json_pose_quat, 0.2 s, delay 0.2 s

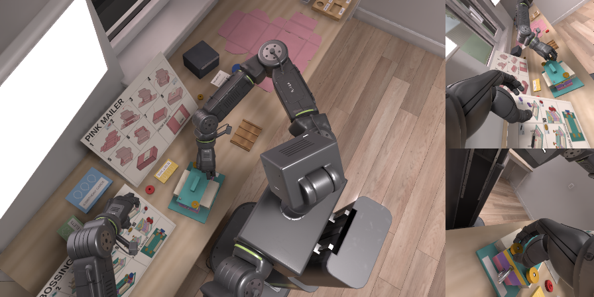R 331 -58 113, -4 4 -100, -56 83 6, 15, tips 6 26 103, 20 53 105, 5 55 105, -9 36 47, -18 35 43. L 401 220 324, 0 0 -100, -38 92 0, 40, tips 12 -13 104, 20 -66 105, 6 -66 105, -8 -34 55, -18 -33 50. Base. Camera 123 236 1178, 19 -34 -92, -85 -53 2
{"right": {"position": [0.331, -0.058, 0.113], "rotation": [0.012, 0.294, -0.955, -0.026], "gripper": 0.015, "thumb": [0.006, 0.026, 0.103], "index": [0.020, 0.053, 0.105], "middle": [0.005, 0.055, 0.105], "ring": [-0.009, 0.036, 0.047], "little": [-0.018, 0.035, 0.043]}, "left": {"position": [0.401, 0.220, 0.324], "rotation": [0.000, -0.194, 0.981, -0.002], "gripper": 0.040, "thumb": [0.012, -0.013, 0.104], "index": [0.020, -0.066, 0.105], "middle": [0.006, -0.066, 0.105], "ring": [-0.008, -0.034, 0.055], "little": [-0.018, -0.033, 0.050]}, "base": [0.000, 0.000, 0.000]}

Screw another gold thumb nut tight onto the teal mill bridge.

{"right": {"position": [0.332, -0.057, 0.114], "rotation": [0.008, 0.279, -0.960, -0.028], "gripper": 0.001, "thumb": [0.023, 0.061, 0.084], "index": [0.017, 0.036, 0.097], "middle": [0.004, 0.037, 0.096], "little": [-0.018, 0.034, 0.043]}, "left": {"position": [0.401, 0.221, 0.324], "thumb": [0.013, -0.012, 0.104]}}
